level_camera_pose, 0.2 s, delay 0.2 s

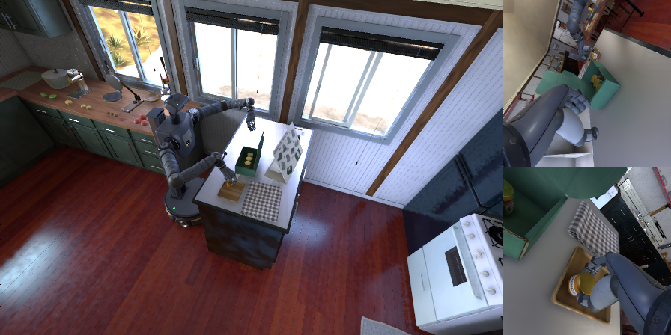R -103 1281 1048, -5 99 -13, 92 -1 -40, 39, tips 15 21 124, 24 74 125, 6 74 125, -10 40 62, -21 40 55. L 57 1162 1536, 35 89 -29, 31 18 93, 45, tips 15 -17 124, 21 -76 125, 4 -76 125, -12 -77 121, -28 -79 109. Base. Camera 1327, 3 73 68, 100 -4 0
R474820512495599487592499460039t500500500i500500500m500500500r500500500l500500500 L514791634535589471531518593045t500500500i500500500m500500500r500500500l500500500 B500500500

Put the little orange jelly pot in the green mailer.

R474809512495599487592500461024t503525493i498486497m500487496r500501496l500501497 Lt500499500m500501500
